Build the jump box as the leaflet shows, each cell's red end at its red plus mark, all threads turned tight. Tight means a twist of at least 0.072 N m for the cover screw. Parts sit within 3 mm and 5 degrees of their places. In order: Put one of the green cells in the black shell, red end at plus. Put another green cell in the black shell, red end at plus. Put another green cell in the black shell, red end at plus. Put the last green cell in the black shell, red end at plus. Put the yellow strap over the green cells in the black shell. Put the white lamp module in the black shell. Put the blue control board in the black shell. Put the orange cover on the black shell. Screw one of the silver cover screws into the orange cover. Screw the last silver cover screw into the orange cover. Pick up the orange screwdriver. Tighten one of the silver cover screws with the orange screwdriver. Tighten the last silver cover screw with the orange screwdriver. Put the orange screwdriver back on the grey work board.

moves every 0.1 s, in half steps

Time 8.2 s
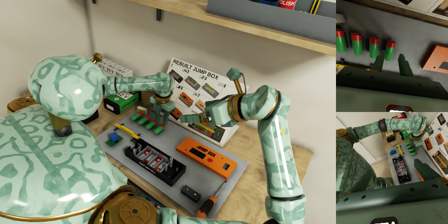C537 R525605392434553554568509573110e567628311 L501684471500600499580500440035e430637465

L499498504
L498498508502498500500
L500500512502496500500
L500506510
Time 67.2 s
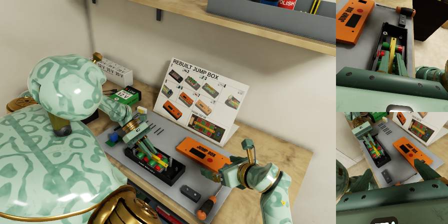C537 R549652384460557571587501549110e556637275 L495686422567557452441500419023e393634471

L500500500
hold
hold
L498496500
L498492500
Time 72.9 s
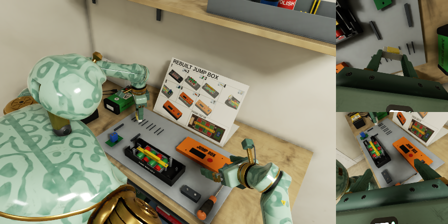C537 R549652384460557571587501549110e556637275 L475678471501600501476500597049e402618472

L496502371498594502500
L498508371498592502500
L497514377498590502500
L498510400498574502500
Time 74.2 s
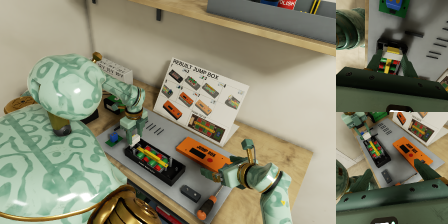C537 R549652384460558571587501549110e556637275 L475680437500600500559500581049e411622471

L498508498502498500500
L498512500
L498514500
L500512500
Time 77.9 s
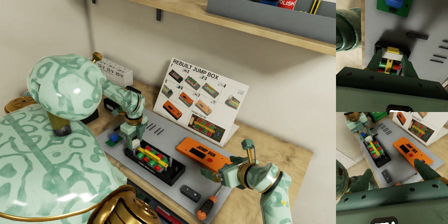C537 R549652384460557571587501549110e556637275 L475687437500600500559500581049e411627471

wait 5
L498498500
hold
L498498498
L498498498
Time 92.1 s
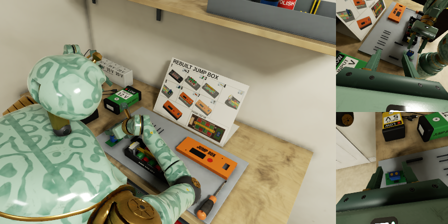C537 R447679451435557549560500580050e523665365 L436652489574558466458500409054e377664454

R502526498500500502500e492518488
R502530498e490520488
R500530498
R498522498
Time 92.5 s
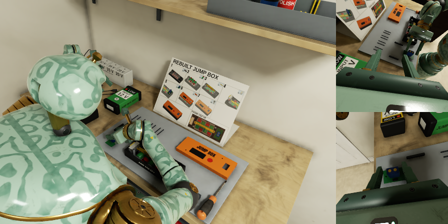C537 R448686450434557549560501580050e522668363 L436652489574558466458500409054e377664454

R500510500
R500502500
hold
R500500498500498500473
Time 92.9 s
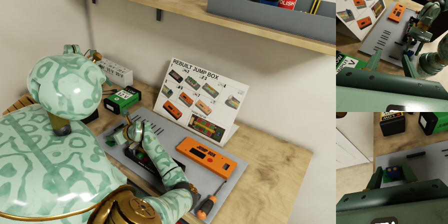C537 R447687450434557549560501580050e521669362 L436652489574558466458500409054e377664454

hold
R500498500
hold
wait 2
R500494498
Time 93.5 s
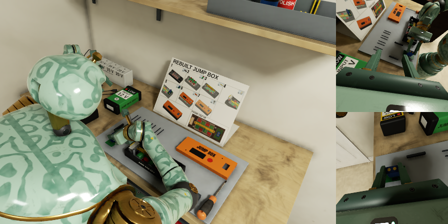C537 R448687450434557549560501580031e522669363 L436652489574558466458500409054e377664454

R500484498
R500466500
R505450497
R519442486
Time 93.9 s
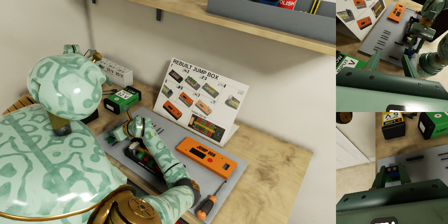C537 R448680450434557549560500580031e523666364 L436652489574558466458500409054e377664454

R541442472
R568458455
R592480439
R602492431e570506418
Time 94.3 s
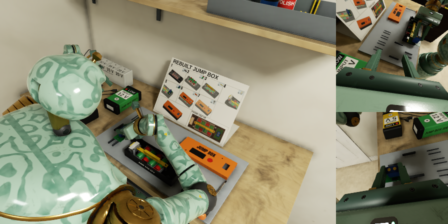C537 R462671441434557549560500580031e537662356 L436652489574558466458500409054e377664454

R604498429
R604502429
R604502429
R606502430
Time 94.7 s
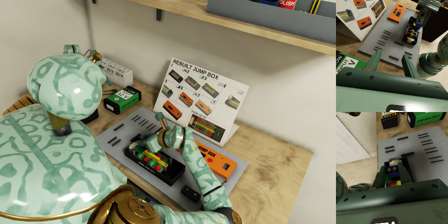C537 R485671426434557549560500580031e550662335 L436652489574558466458500409054e377664454

R606502430498500500500
R601506433
R594512438
R569518453
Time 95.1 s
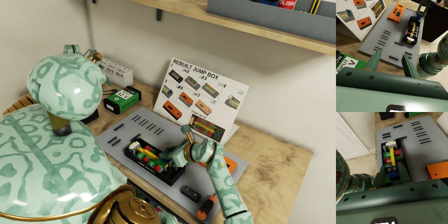C537 R508672411434557549560500580031e557657314 L436652489574558466458500409054e377664454

R543520470
R521518486 L500500500
R507512497
R500508500
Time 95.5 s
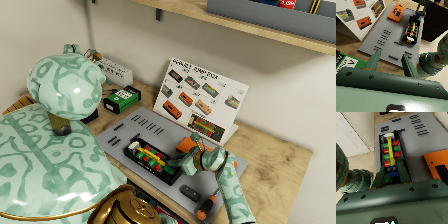C537 R514675407434557549560500580031e557657309 L437652489574558466458500409054e377664454

hold
hold
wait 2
R500500500
R500506500502498502500
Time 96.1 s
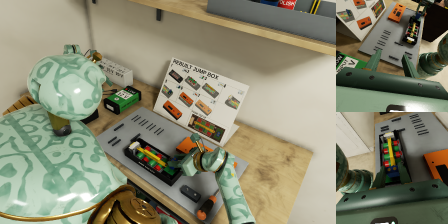C537 R514676408434557549560500580031e557657309 L437652489574558466458500409054e377664454

R498514498
R498520498
R498526500
R498526500
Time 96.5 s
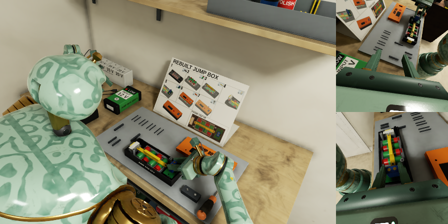C537 R513681407433556549559500581031e556659309 L437652489574558466458500409054e377664454

R500522498
R500514498
hold
R500502500
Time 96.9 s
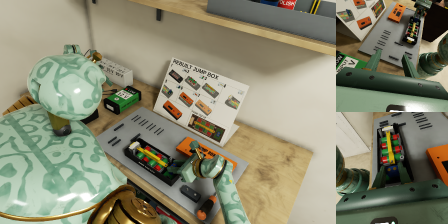C537 R513684407433556549559500581031e555660308 L437652489574558466458500409054e377664454

hold
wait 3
R500502498
hold
R500504498
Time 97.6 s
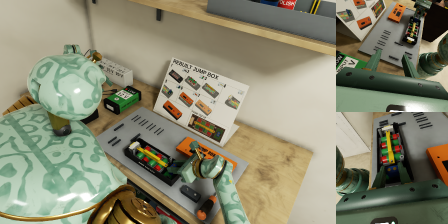C537 R513685407433556549559500581031e555661308 L437652489574558466458500409054e377664454

hold
R500500498500500500510
hold
hold
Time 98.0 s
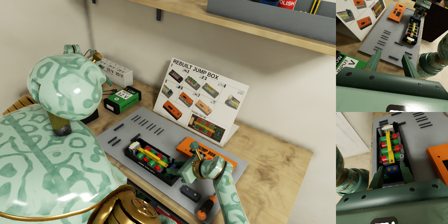C537 R514685407433556549559500580041e555661308 L437652489574558466458500409054e377664454

hold
hold
R498496500
R498488500
R500474500e501498504
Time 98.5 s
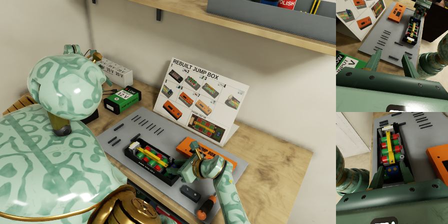C537 R513684407433556549559500581041e555660308 L437652489574558466458500409054e377664454

R504464503
R520460514498500498500
R541460529
R568474547498500498500
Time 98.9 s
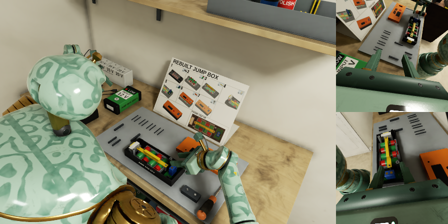C537 R517676410433557549559500581041e557657312 L437652489574558466458500409054e377664454

R592488562497502495540
R602502570497502495540
R600514569497500495540
R588528559499502496533
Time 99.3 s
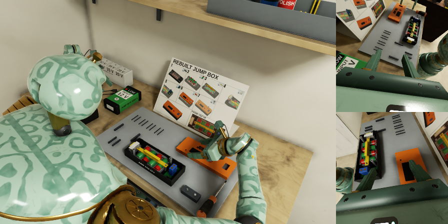C537 R539675425435559547559501581086e558650328 L437652489574558466458500409054e377664454

R570542547499502494500
R541550527
R518546510
R505532503
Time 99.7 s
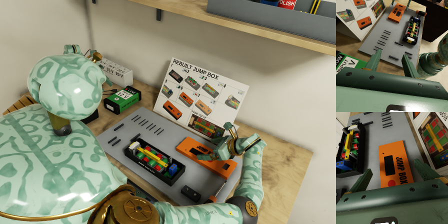C537 R549684432436560548560500580110e556649339 L437652489574558466458500409054e377664454

R500518500
hold
hold
hold
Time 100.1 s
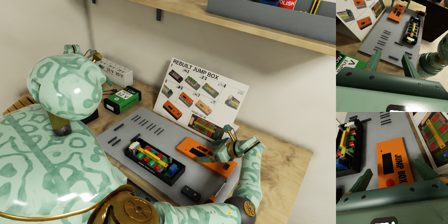C537 R549687432437561548560500580110e555650339 L437652489574558466458500409054e377664454

R500502498
R500504498
R500512500
R500520500
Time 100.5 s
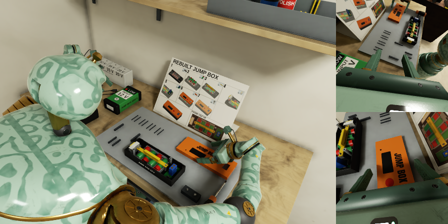C537 R549689432437561548560500580110e555651339 L437652489574558466458500409054e377664454

R500522498
R500520498
R500514500498500498500
R500508500
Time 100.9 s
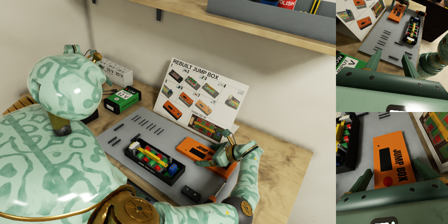C537 R549693432437562547560500580110e554652340 L437652489574558466458500409054e377664454

R500502500500500500500
hold
hold
R498500498500500500476
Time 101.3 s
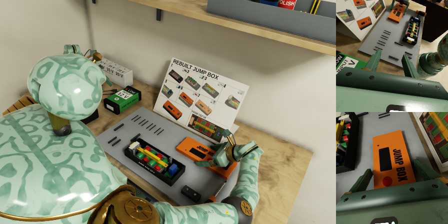C537 R549693432437561548560500580110e554652340 L437652489574558466458500409054e377664454

hold
hold
R500498500
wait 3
R498494500
